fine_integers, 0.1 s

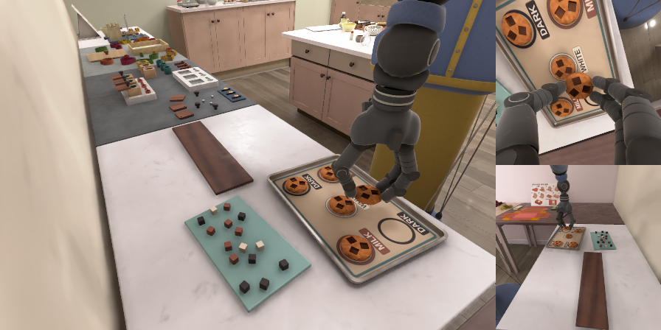R 700 40 854, -1 0 -100, -65 76 0, 44, tips 0 -34 176, 15 33 178, -15 32 178. Camera 1164 145 1219, -60 -55 -58, -66 75 -5
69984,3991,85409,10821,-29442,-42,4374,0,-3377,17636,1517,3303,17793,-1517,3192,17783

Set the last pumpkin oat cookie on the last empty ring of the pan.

70201,8839,84887,11214,-29292,-57,2877,0,-2608,17421,1517,2711,17690,-1517,2720,17662
